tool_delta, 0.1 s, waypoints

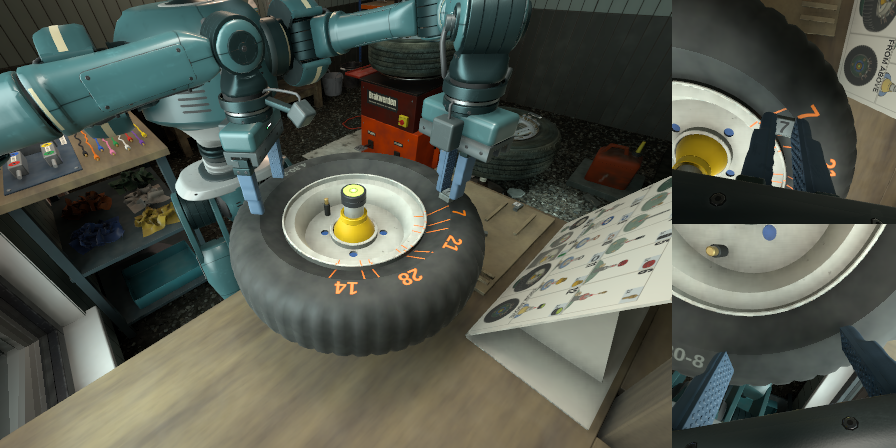R -128 285 425, 0 100 0, -18 0 -98, 90. L 155 274 387, 0 100 1, 56 1 -83, 14. Base. Camera 526, -4 66 75, 100 6 0

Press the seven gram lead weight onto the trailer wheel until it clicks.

R500500500 L475492505499500569495 B500501499
